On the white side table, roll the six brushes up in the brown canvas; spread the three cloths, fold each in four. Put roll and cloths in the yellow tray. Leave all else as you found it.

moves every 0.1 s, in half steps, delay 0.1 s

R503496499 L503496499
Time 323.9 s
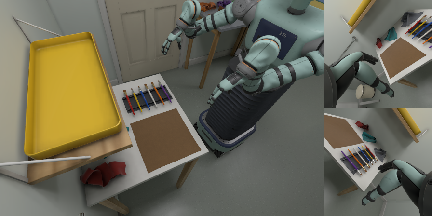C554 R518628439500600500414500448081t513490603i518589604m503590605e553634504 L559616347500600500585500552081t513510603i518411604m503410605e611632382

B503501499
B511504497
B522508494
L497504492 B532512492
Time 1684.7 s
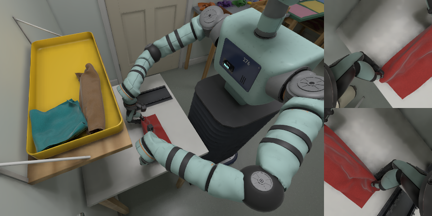C554 R480667352557580518428559464000t512530605i517542605m503543605e493622425 L498666306551580530575441530000t509466604i516464603m504457606e557594266

R484510492 L481512493
R483510494 L482512491
R485510495 L482512491
R485508495 L484510492
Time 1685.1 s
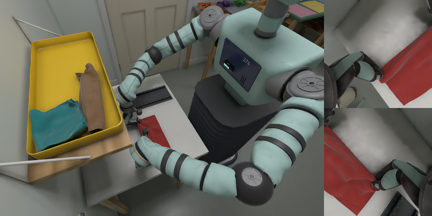C554 R476670350557580518428559464000t512530605i517542605m503543605e494623421 L493670304551580531575441530000t509466604i516464603m504457606e554597269

R487506494 L485508495
R489506495 L487506496
R493504496 L490504497
R496500498 L495500497
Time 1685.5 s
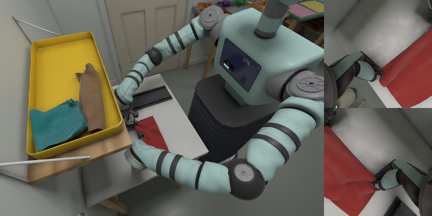C554 R473672348557580518428559464000t512531605i517542605m503543605e495623418 L490672303551580530575441530000t509466604i516464603m504457606e552599272

R498498499
L502498501
hold
hold
hold
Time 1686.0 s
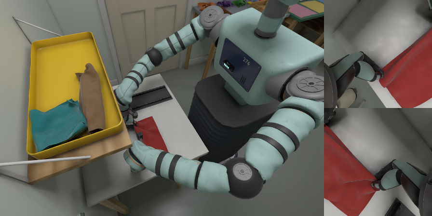C554 R472673348556581518427559464000t512531605i517542605m503543605e495623417 L489673303551580530575441530000t509466604i516464603m504457606e552600273

hold
hold
L502494501
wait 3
Rt503520492i499489495m501495497 Lt505485494i501505498m499505497
Rt502507497i500500499m501504499 Lt504497498i501495502m499496499
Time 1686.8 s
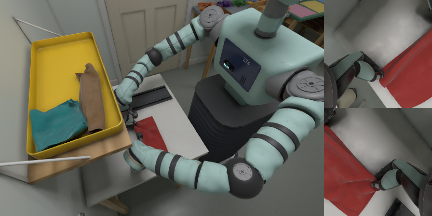C554 R472673348556581518427559464000t512531605i517542605m503543605e495623417 L489672303551580530575441530000t509466604i516464603m504457606e552600273

Rt502493499i502516501m501513500 Lt503511500i501483503m499486499
Rt502487500i502518501m500513500 Lt503517501i501477502
Rt501485500i502518499m500513500 Lt503517501i500481501m500486500
R501498503t500491500i501509499m500515501 Lt501510501i500485500m500488501
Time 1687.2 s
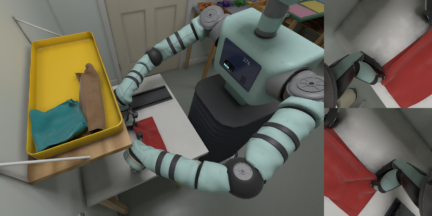C554 R472672348556581518427558464016t513524604i517554605m504551604e495622417 L489672303551581530575441530016t512476604i518448605m503448604e552600273

Ri501507500m500514501 L502500501i499489500m500488501
Ri501505501m500513502 Lt500501500m500489501
Rm500513502 Li500492500m501490501
Ri500504501 Li500492500m501490501
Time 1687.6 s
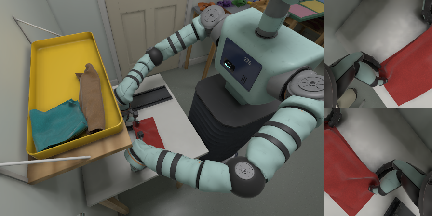C554 R472672348556581518427558464028t513518604i518560605m504558603e495622417 L489671303551581530575442530029t513482605i517441604m503441604e552600273

Ri500504501m500512503
R500504500i500504501m499512503 Li500493501m500491502
Rm499512503 L500504500
R499504502i500504501 L500502500i500494502
R499502502m500512502 Lm500492502
L500502500
